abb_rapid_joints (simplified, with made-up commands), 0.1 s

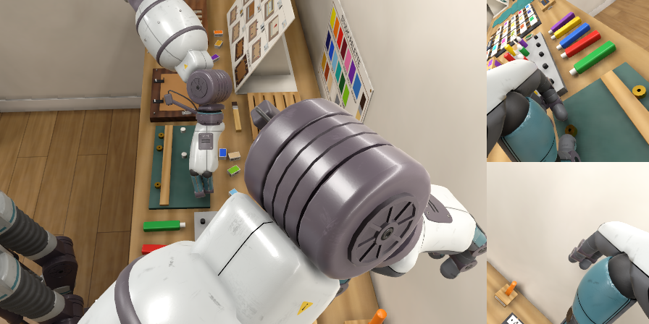R joints 26 75 20 111 76 -95 16, 517 -570 541, 0 0 -100, 100 0 0, 119, tips 21 -14 152, 30 130 154, 6 130 155. L joints 74 37 -102 102 -84 42 126, 473 -15 18, 0 -1 -100, 30 95 -2, 11, tips 24 -36 133, 26 -81 135, 9 -54 93. Torso joints 564. Base. Camera 285 -734 988, 25 60 -76, 94 -34 4
T_ROB_R: MoveAbsJ [25.6,74.7,19.9,111.4,76.5,-95.2,15.5], v10, fine, tool0;
T_ROB_R: g_MoveTo 119.0;
T_ROB_R: Set_thumb [21.3,-13.6,151.9];
T_ROB_R: Set_index [30.0,129.6,153.6];
T_ROB_R: Set_middle [5.7,130.3,154.5];
T_ROB_L: MoveAbsJ [74.4,36.9,-102.3,102.4,-83.5,41.6,125.9], v10, fine, tool0;
T_ROB_L: g_MoveTo 11.1;
T_ROB_L: Set_thumb [23.9,-35.9,132.9];
T_ROB_L: Set_index [26.0,-80.6,135.2];
T_ROB_L: Set_middle [8.9,-54.1,93.0];
Set_torso [563.7];
Set_base [0.0,0.0,0.0];

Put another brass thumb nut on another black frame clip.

T_ROB_L: MoveAbsJ [73.5,36.8,-102.5,101.8,-84.2,40.8,126.0], v80, fine, tool0;
T_ROB_L: g_MoveTo 11.2;
T_ROB_L: Set_thumb [24.0,-35.4,132.9];
T_ROB_L: Set_index [25.8,-80.9,135.1];
T_ROB_L: Set_middle [8.9,-54.1,92.3];
Set_base [-0.1,0.2,0.0];
